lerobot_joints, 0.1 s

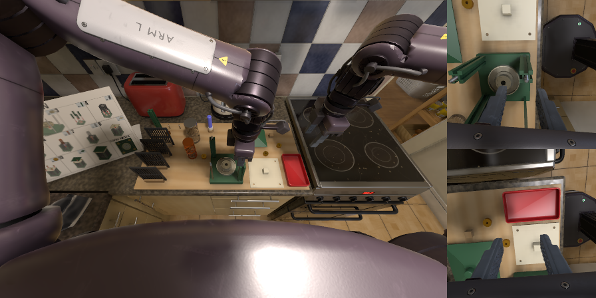R joints 135 58 -131 114 -80 20 49, 433 -302 223, -1 0 -100, -100 -1 1, 48. L joints 124 3 -108 109 -63 27 101, 361 -57 215, 0 0 -100, -99 10 0, 38. Torso joints 841. Base. Head 0 57. Camera 125 -3 629, 54 0 -84, 0 -100 0
{"right_j1.pos": 135.1, "right_j2.pos": 58.2, "right_j3.pos": -131.1, "right_j4.pos": 113.9, "right_j5.pos": -80.2, "right_j6.pos": 19.8, "right_j7.pos": 48.8, "right_grip.pos": 44, "left_j1.pos": 124.2, "left_j2.pos": 3.0, "left_j3.pos": -108.2, "left_j4.pos": 108.7, "left_j5.pos": -63.5, "left_j6.pos": 26.8, "left_j7.pos": 100.6, "left_grip.pos": 35, "t1.pos": 841.3, "forward.pos": 0.0, "left.pos": 0.0, "turn_left.pos": 0.0, "pan.pos": 0.1, "tilt.pos": 57.2}

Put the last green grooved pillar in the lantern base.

{"right_j1.pos": 134.9, "right_j2.pos": 58.0, "right_j3.pos": -131.1, "right_j4.pos": 113.7, "right_j5.pos": -80.1, "right_j6.pos": 19.9, "right_j7.pos": 48.8, "right_grip.pos": 44, "left_j1.pos": 126.6, "left_j2.pos": 8.8, "left_j3.pos": -111.8, "left_j4.pos": 109.5, "left_j5.pos": -63.1, "left_j6.pos": 28.5, "left_j7.pos": 86.7, "left_grip.pos": 35, "t1.pos": 841.2, "forward.pos": -0.2, "left.pos": 0.0, "turn_left.pos": 0.0, "pan.pos": 0.2, "tilt.pos": 57.2}
